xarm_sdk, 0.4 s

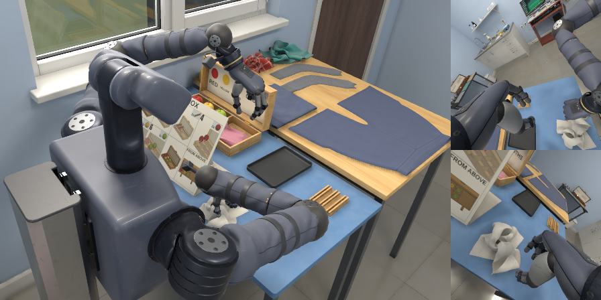R 429 122 87, 0 0 -100, 99 14 0, 26, tips 15 18 124, 15 76 125, 6 43 75, -10 41 66, -22 39 60. L 503 152 404, 0 0 -100, -47 88 0, 28, tips 15 -25 124, 24 -68 126, 7 -68 126, -10 -40 66, -21 -39 60. Base. Camera -243 -606 1061, 53 60 -60, 78 -63 7
right.set_servo_cartesian([429.4, 121.6, 87.1, -179.8, 0.1, 98.0])
right.set_gripper_position(232)
right.move_thumb(14.8, 18.4, 124.1)
right.move_index(15.3, 75.7, 125.4)
right.move_middle(6.1, 43.4, 74.7)
right.move_ring(-9.9, 40.5, 66.0)
right.move_little(-21.5, 39.4, 59.5)
left.set_servo_cartesian([503.4, 151.8, 403.7, -179.8, 0.2, -151.9])
left.set_gripper_position(249)
left.move_thumb(14.7, -25.2, 124.2)
left.move_index(23.5, -68.2, 125.5)
left.move_middle(6.5, -68.4, 125.5)
left.move_ring(-9.8, -40.4, 65.9)
left.move_little(-21.5, -39.1, 59.6)
base.move(0.0, 0.0, 0.0)

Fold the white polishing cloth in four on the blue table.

right.set_servo_cartesian([429.2, 121.7, 56.0, -179.8, 0.0, 98.1])
right.set_gripper_position(233)
right.move_thumb(14.7, 17.8, 124.6)
right.move_index(15.3, 75.1, 124.7)
right.move_middle(6.3, 43.5, 75.1)
right.move_ring(-9.9, 40.7, 66.0)
right.move_little(-21.3, 39.4, 59.5)
left.set_servo_cartesian([503.4, 151.3, 403.7, -179.8, 0.2, -151.9])
left.set_gripper_position(246)
left.move_thumb(14.8, -25.1, 124.2)
left.move_ring(-9.9, -40.5, 65.7)
left.move_little(-21.5, -39.1, 59.5)
